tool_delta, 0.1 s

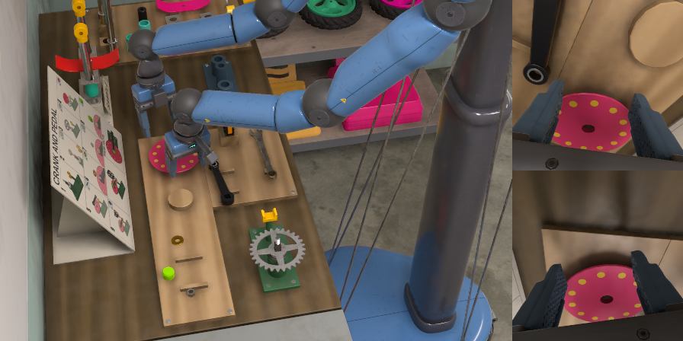R -248 1415 1569, 10 98 -19, 88 0 47, 68. L -177 1415 1433, -10 98 18, -88 0 -47, 68. Base. Camera 2295, -1 71 71, 100 1 0

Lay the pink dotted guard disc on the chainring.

R500499505500501499500 L501500505500500499500 B500500500
